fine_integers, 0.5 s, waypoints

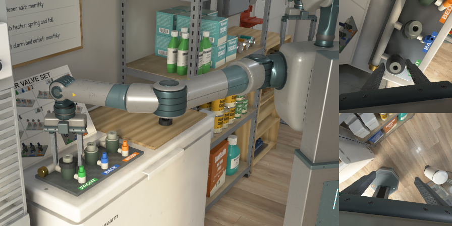R 503 -140 1162, 0 0 -100, 0 -100 0, 128. L 7 911 921, 0 0 -100, -22 -97 0, 70. Base. Camera -1382 915 1691, 89 -22 -40, -23 -97 4
50347,-13998,116189,31403,-16,-29,12800,740,91104,92122,31198,-3552,26,7040,0,0,0

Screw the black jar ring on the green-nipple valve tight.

50363,-14007,116111,31364,-12,4,12800,827,91060,92138,28305,13629,-7,7040,-1,-48,2
